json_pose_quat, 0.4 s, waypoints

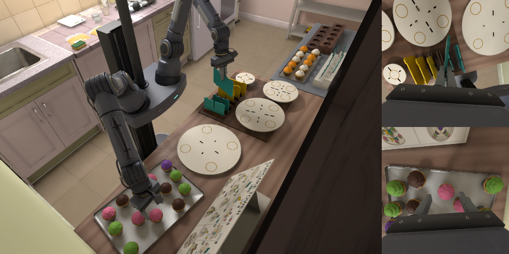R 533 -526 93, 17 0 -99, 0 -100 0, 69. L 416 181 229, 17 -6 -98, -37 -93 0, 4. Base. Camera 920 -751 988, -42 53 -73, 81 58 -4
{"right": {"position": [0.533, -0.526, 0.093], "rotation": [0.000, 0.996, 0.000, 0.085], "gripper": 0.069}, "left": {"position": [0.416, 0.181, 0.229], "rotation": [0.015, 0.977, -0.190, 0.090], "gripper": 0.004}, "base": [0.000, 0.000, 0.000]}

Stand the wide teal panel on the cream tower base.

{"left": {"position": [0.462, 0.042, 0.255], "rotation": [0.037, 0.901, -0.424, 0.082], "gripper": 0.000}}
